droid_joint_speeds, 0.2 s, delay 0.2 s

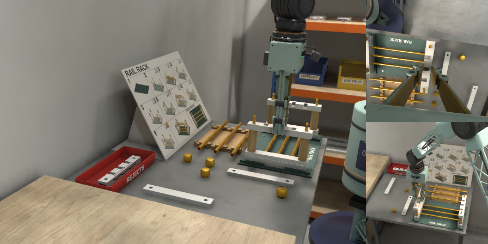R joints 9 27 113 0 41 60, 692 -106 936, 0 0 -100, 94 35 0, 27. Torso joints 14. Base. Camera 1700 452 1316, -69 -65 -32, -69 72 3

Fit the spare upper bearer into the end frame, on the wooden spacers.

[0.00, 0.00, 0.00, 0.00, 0.00, 0.00, 0.76, 0.000, 0.000, 0.000, 0.00]
